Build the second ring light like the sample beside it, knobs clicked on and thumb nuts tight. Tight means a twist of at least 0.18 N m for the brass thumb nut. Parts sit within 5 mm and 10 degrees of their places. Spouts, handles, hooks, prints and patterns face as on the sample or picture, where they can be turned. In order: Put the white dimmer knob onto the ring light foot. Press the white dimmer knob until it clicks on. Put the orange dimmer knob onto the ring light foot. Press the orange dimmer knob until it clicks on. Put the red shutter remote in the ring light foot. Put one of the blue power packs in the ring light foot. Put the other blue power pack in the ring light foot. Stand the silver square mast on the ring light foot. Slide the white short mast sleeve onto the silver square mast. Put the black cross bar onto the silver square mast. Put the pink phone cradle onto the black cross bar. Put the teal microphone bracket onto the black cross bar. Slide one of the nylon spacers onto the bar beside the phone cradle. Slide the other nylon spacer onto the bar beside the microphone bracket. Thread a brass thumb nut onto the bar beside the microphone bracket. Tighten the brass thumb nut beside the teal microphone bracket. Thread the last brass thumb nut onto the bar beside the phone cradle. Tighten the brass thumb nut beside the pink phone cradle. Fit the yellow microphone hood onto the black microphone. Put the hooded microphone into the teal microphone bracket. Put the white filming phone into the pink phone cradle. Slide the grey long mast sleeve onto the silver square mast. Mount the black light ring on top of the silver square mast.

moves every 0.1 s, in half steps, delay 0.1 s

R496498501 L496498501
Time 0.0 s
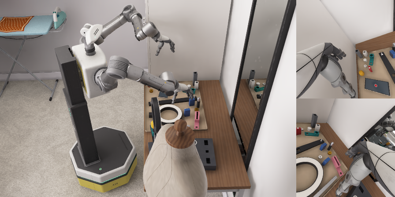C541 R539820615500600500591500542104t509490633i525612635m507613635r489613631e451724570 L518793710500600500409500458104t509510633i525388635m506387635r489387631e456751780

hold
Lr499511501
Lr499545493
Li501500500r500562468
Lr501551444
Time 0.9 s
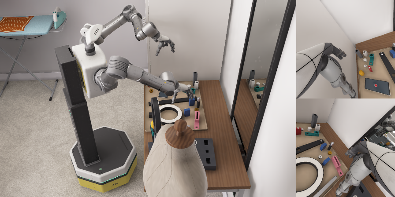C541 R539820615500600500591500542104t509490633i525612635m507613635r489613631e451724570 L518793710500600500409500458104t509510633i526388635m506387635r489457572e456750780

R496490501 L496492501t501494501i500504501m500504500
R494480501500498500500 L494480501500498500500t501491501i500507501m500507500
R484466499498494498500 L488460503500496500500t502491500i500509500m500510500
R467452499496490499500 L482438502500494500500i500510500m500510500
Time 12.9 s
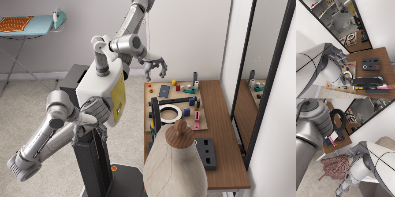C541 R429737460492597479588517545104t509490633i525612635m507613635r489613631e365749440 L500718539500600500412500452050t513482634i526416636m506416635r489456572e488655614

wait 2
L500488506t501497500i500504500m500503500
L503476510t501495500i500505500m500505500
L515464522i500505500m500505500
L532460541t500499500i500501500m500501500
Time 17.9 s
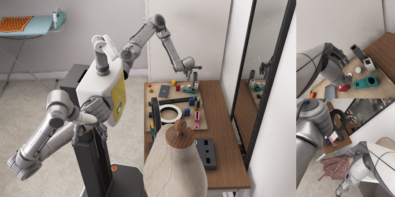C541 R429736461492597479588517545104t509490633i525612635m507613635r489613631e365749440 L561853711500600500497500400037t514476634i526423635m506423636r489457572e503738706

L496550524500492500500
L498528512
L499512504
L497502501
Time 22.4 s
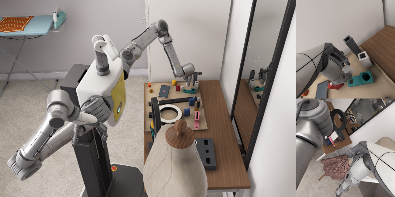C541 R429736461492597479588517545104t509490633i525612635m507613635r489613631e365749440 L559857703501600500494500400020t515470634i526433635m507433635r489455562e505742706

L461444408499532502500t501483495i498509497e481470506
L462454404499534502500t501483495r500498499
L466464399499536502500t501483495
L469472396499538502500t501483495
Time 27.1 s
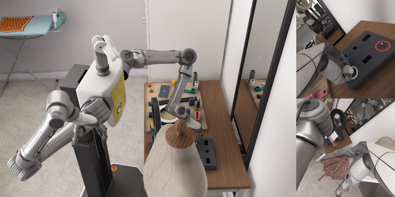C541 R429737460492597479588517545104t509490633i525612635m507613635r489613631e365749440 L556859567499600500402499522020t515470634i526432635m507433635r489453560e548764647

L497510501
L497510501
L499508502
L499506504
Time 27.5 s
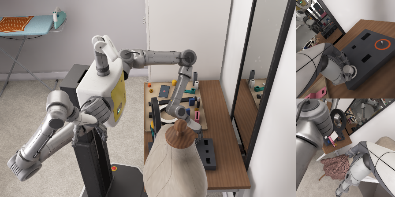C541 R429737460492597479588517545104t509490633i525612635m507613635r489613631e365749440 L556862566499600500402499522020t515470634i526433635m507433635r489453560e547766646

L499506504
L499506502
L499502502
hold
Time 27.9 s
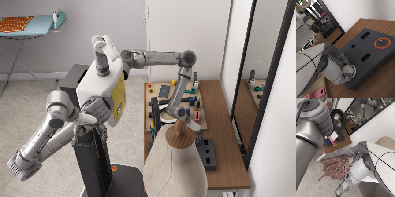C541 R429737460492597479588517545104t509490633i525612635m507613635r489613631e365749440 L556863566499600500402499522020t515470634i526433635m507433635r489453560e547766647

hold
Lt501491498i499504499m499504499
Lt500499500i500500501m500501500
Lt500501500i500499500m500499500
L499498504
L499492504t500501500i500499500m500499500
L499482502i500499500m500499500e504482501
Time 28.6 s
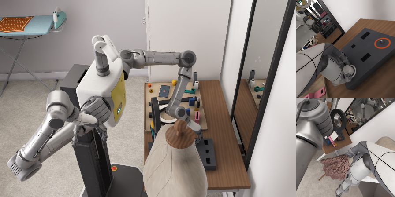C541 R429737460492597479588517545104t509490633i525612635m507613635r489613631e365749440 L556863566499600500402499522024t515472634i526431635m507432635r489453560e547766647

L502470501t499504500i500495500m500495500e504476501
L504464499t499505500i500492500m500491500r500502505e504472501
L518476496r500501505e504478495
L530492494t500501500r500501506e503488491
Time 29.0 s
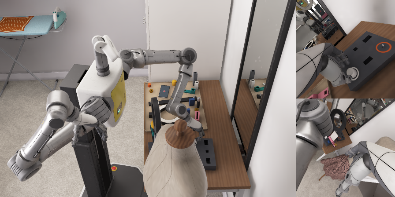C541 R429737460492597479588517545104t509490633i525612635m507613635r489613631e365749440 L558857566499600500402499522037t514477634i526424636m507424635r489454564e548761647

L528500493r500501505e503494492
L521500495498500499500r500502505e501498496
hold
Lr500501502
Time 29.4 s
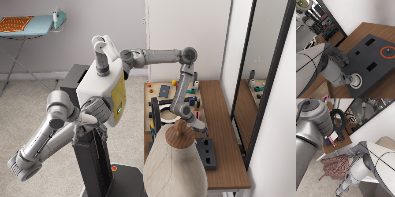C541 R429737460492597479588517545104t509490633i525612635m507613635r489613631e365749440 L563857564499600500402499522038t514476634i526423636m507422635r489456570e548760646

hold
hold
L499500502
L499502502
L497504501
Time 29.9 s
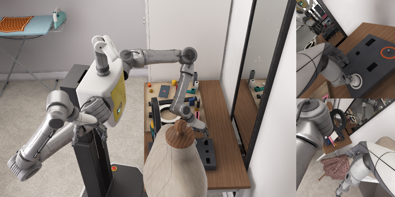C541 R429737460492597479588517545104t509490633i525612635m507613635r489613631e365749440 L563857564499600500402499522038t514476634i526423636m507422635r489457571e548761646

L497504501
L499504504
L499506504
L499508502
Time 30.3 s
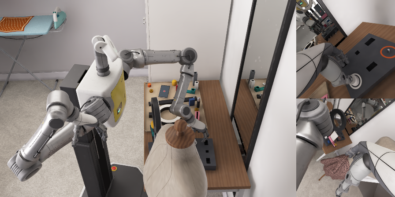C541 R429737460492597479588517545104t509490633i525612635m507613635r489613631e365749440 L563859565499600500402499522038t514476634i526423636m507422635r489457571e548762646

L499512502
L499518502501500498500
L497522503t500499500
L497526503
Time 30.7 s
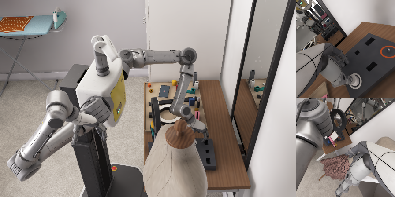C541 R428737460492597479588517545104t509490633i525612635m507613635r489613631e365749440 L563859564499600500402499522038t514477634i526423636m507422635r489457571e548762645

L499530504
L501500503500500500500
Lt500498501
L500500500
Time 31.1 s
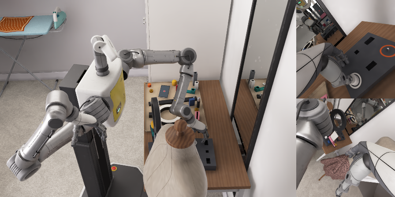C541 R429737460492597479588517545104t509490633i525612635m507613635r489613631e365749440 L563859564497600500402497522037t514476634i526423636m507422635r489457571e548762646

Lt500500501
Lt500499500
hold
L497500503t500501500
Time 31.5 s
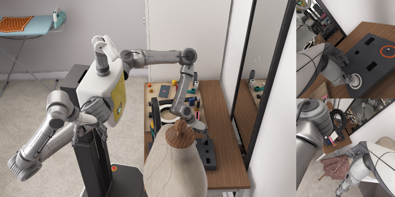C541 R428737460492597479588517545104t509490633i525612635m507613635r489613631e365749440 L563859564499600500402499522036t514475634i526423636m507422635r489457571e548762646

L497492503501498498500
L497478503t500502500
L495456507t500501500e502468507
L494442511e501454515
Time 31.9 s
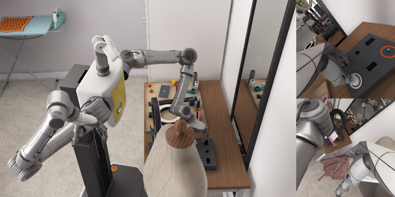C541 R429737460492597479588517545104t509490633i525612635m507613635r489613631e365749440 L563856564499600500402499521037t514476634i526423636m507422635r489457571e548759647

L493448513e500460513
L493464513e499474510
L497482509e499484510
Re500500500
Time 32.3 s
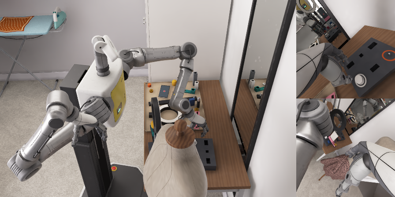C541 R429737460492597479588517545104t509490633i525612635m507613635r489613631e365749440 L561847567500600500402500521038t514476634i526423636m507422635r489457571e548753649

hold
hold
hold
hold
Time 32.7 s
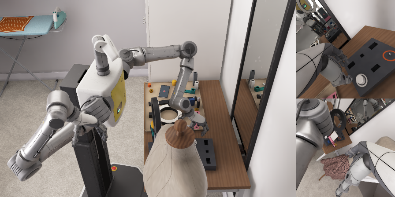C541 R429737460492597479588517545104t509490633i525612635m507613635r489613631e365749440 L561847567499600500402499521038t514476634i526423636m507422635r489457571e548752649

L499498502498502499500
L499496502499506497500
L503492503499512496500
L506488506498520493500e493502525
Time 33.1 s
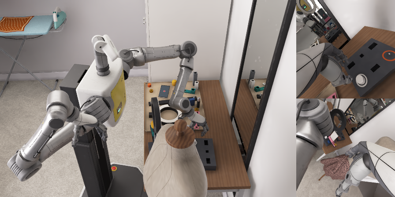C541 R429737460492597479588517545104t509490633i525612635m507613635r489613631e365749440 L562846567501600500403501524038t514476634i526423636m507422635r489457571e548752650

Re501502496 L507484509499528491500e487504538
L508480513498538487500e482502551
L509474518500548481500e477496560
L503476527505558474500e472498567
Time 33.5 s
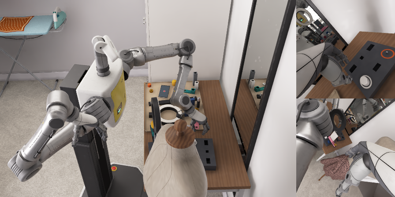C541 R429737460492597479588517545104t509490633i525612635m507613635r489613631e365749440 L564843568509600499411508546038t514476634i526423636m507422635r489457571e544752660

L499470534508566467500e465492575
L491470543513574462500e455490584
L481472555520580456500e447488589
L470476568527586448500e436488590
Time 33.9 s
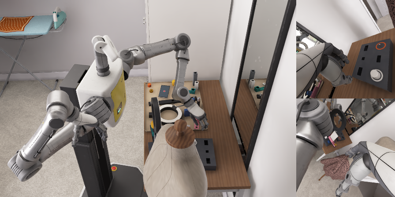C541 R429737460492597479588517545104t509490633i525612635m507613635r489613631e365749440 L564837575532595497448520583038t514476634i526423636m507422635r489457571e536749677

L457484580533590444500e427484591
L443496590541596438500e421478591
L430508602550600437500e416472581
L421520616556602437500
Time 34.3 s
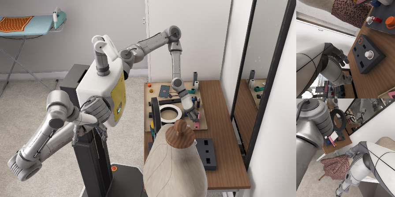C541 R429737461492597479588517545104t509490633i525612635m507613635r489613631e365749440 L556833591565575486518502598038t514476634i526423636m507422635r489457571e520745695

L412530628562604439500
L404540644569606444500
L400548658572606451500
L399552672576606459500
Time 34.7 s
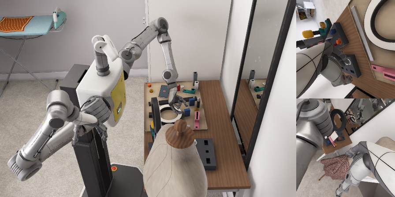C541 R429736461492597479588517545104t509490633i525612635m507613635r489613631e365749440 L538839618574554461567445551038t514476634i526423636m507422635r489457571e498736709

L397550684578604470500
L400540692579598481500
L405528698579592492500
L410514695577584500500
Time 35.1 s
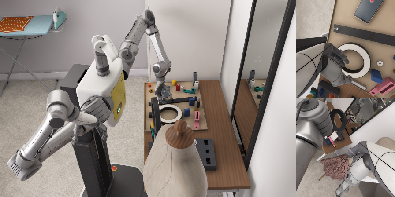C541 R429736461492597479588517545104t509490633i525612635m507613635r489613631e365749440 L516849655550567445558427463038t514476634i526423636m507422635r489457571e476727715

L414500688574576507500
L422488674569566514500
L429476657564554518500
L438468639557544520500
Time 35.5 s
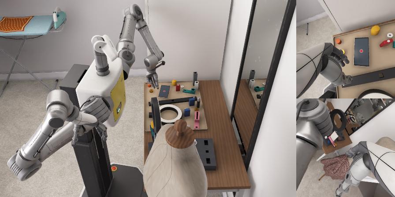C541 R428736461492597479588517545104t509490633i525612635m507613635r489613631e365749440 L497849694520592466525462411038t514476634i526423636m507422635r489457571e460718715

L448464617548536519500
L457466593541528517500e467482492
L468472567531520513500e474490495
L481482542520512509500e484494498
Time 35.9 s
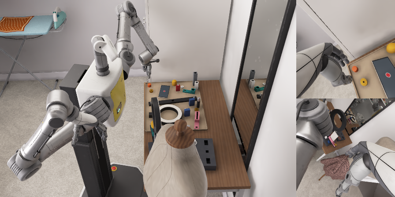C541 R428736461492597479588517545104t509490633i525612635m507613635r489613631e365749440 L486842718503600494504494400038t514476634i526423636m507422635r489457571e452714713

L491492518
L498496506
hold
hold
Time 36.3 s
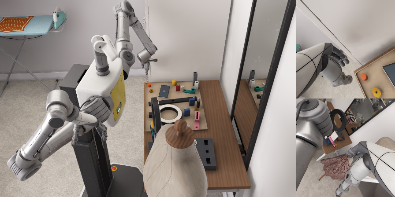C541 R429736461492597479588517545104t509490633i525612635m507613635r489613631e365749440 L484841722500600500501500400038t514476634i526423636m507422635r489457571e451713713

hold
hold
L501500498
L501500496
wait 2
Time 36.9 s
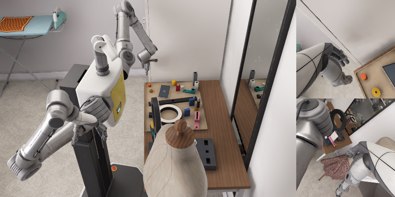C541 R429736461492597479588517545104t509490633i525612635m507613635r489613631e365749440 L484841722500600500501500400038t514476634i526423636m507422635r489457571e451714713

L498502499
L498510499
L498520499
L501540498
L500560500502500501500
